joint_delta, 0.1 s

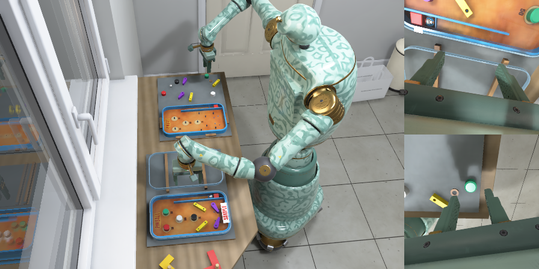R joints 31 94 -53 112 103 -72 35, 329 -488 74, 0 1 -100, 12 -99 -1, 42. L joints 63 23 -46 71 96 -129 -21, 579 217 98, -1 0 -100, 99 -14 -1, 84. Torso joints 317. Base. Camera 735 1130 1425, -15 -65 -75, -97 23 0

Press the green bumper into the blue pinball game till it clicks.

R489523513517502518497500 L517520477528532497525500 T485 B500500500
